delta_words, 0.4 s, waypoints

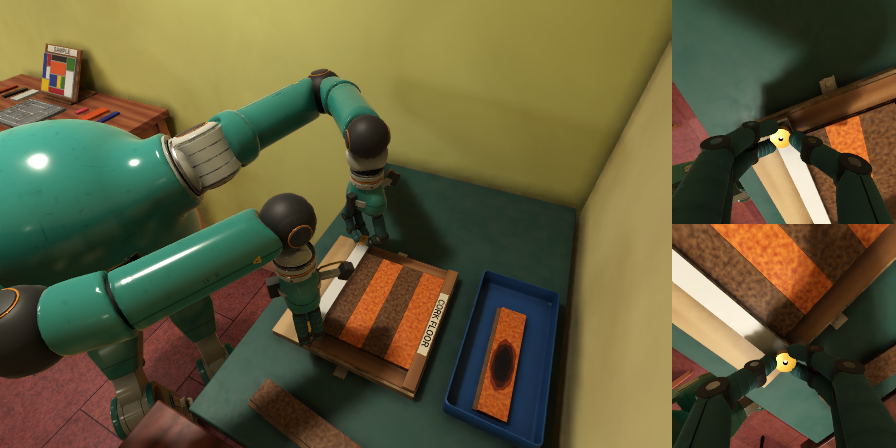R -74 550 352, 1 100 0, 29 0 -96, 11, tips 0 -15 144, 12 12 145, -12 14 146. L 37 550 553, 0 100 1, 60 1 -80, 11, tips 0 14 143, 12 -14 145, -12 -15 145. Base. Camera 585, -3 68 74, 100 5 0

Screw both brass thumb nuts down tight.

R left 1 up 1 near 1 tipaway 0 open 4t500497500i500503500m500503501 L right 0 cw 1 open 5t500503500i500497500m500497500 B500500500
